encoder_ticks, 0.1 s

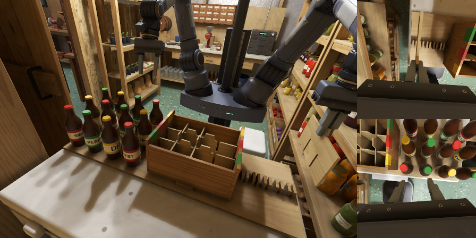R joints 15 -7 10 115 -17 54 -10, 381 -288 289, 29 5 -96, 17 -98 0, 49. L joints -6 27 -13 78 -14 74 -2, 515 298 264, 0 0 -100, -1 -100 0, 4. Torso joints 582. Base. Camera 979 64 500, -80 -28 -53, -36 93 5
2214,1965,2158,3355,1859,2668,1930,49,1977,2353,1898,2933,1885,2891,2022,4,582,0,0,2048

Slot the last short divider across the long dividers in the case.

2214,1965,2158,3355,1859,2668,1930,49,1922,2354,1909,2929,1880,2919,2083,0,581,0,0,2048
